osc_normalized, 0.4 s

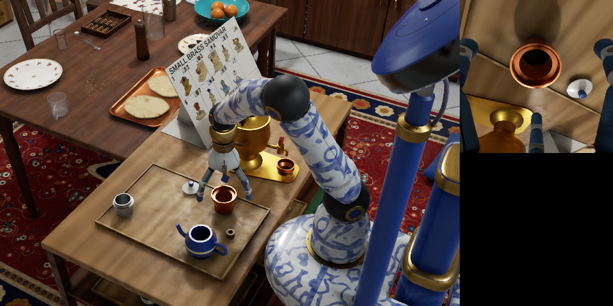R 417 -41 94, 0 0 -100, 100 3 0, 142, tips 0 -79 147, 68 39 147, -68 40 147. Base. Camera -138 959 1209, 36 -67 -65, -88 -48 0

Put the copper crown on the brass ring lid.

[0.001, -0.002, -0.073, 0.000, 0.000, 0.000, -0.67, 0.000, 0.077, -0.006, -0.066, -0.038, -0.006, 0.062, -0.037, -0.006, 0.000, 0.000, 0.000]
